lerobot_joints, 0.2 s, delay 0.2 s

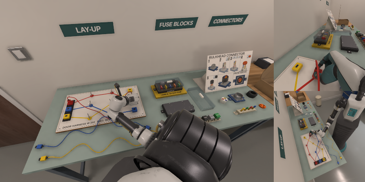R joints 5 13 88 -42 -91 139, 406 -476 54, 48 -43 -76, -62 -78 5, 5, tips 17 32 124, 16 61 125, 7 45 62, -10 43 56, -22 42 51. Torso joints 435. Base. Head -52 45. Camera 40 -66 680, 43 -55 -71, -79 -62 0
{"j1.pos": 5.0, "j2.pos": 13.2, "j3.pos": 88.4, "j4.pos": -41.6, "j5.pos": -91.1, "j6.pos": 139.0, "grip.pos": 6, "thumb_x.pos": 17.3, "thumb_y.pos": 32.4, "thumb_z.pos": 124.4, "index_x.pos": 16.0, "index_y.pos": 60.7, "index_z.pos": 125.2, "middle_x.pos": 6.9, "middle_y.pos": 44.7, "middle_z.pos": 62.5, "ring_x.pos": -10.1, "ring_y.pos": 42.8, "ring_z.pos": 55.6, "little_x.pos": -22.1, "little_y.pos": 41.9, "little_z.pos": 50.9, "t1.pos": 435.4, "forward.pos": 0.0, "left.pos": 0.0, "turn_left.pos": 0.0, "pan.pos": -52.0, "tilt.pos": 45.5}

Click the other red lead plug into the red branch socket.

{"j1.pos": 4.4, "j2.pos": 13.0, "j3.pos": 86.6, "j4.pos": -42.2, "j5.pos": -89.0, "j6.pos": 138.8, "grip.pos": 0, "thumb_x.pos": 19.2, "thumb_y.pos": 62.6, "thumb_z.pos": 111.9, "index_x.pos": 21.4, "index_y.pos": 30.3, "index_z.pos": 110.4, "middle_x.pos": 6.9, "middle_y.pos": 44.7, "middle_z.pos": 62.4, "ring_x.pos": -10.4, "ring_y.pos": 42.1, "ring_z.pos": 56.1, "little_x.pos": -21.7, "little_y.pos": 42.0, "little_z.pos": 51.0, "t1.pos": 435.1, "forward.pos": 0.1, "left.pos": 0.0, "turn_left.pos": 0.0, "pan.pos": -51.9, "tilt.pos": 45.4}
